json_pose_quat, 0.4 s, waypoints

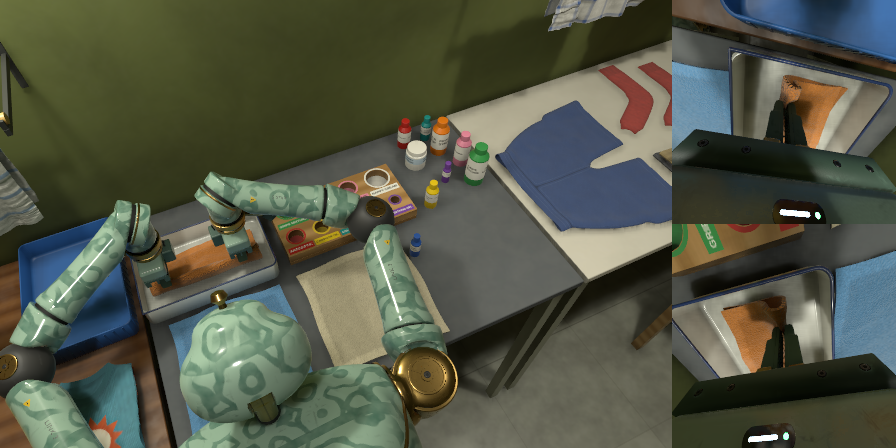R 628 -68 53, 3 -1 -100, -100 6 -3, 5. L 641 101 54, 3 0 -100, 100 -6 3, 4. Base. Camera -32 -17 967, 56 -24 -80, -44 -90 -4
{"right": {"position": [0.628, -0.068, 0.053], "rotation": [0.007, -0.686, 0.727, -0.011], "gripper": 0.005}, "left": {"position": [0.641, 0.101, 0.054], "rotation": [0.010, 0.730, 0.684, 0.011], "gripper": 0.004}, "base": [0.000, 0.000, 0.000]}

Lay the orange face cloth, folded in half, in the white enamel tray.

{"right": {"position": [0.615, -0.068, 0.039], "rotation": [-0.001, -0.687, 0.727, -0.003], "gripper": 0.003}, "left": {"position": [0.629, 0.102, 0.041], "rotation": [0.004, 0.730, 0.684, 0.004], "gripper": 0.003}}
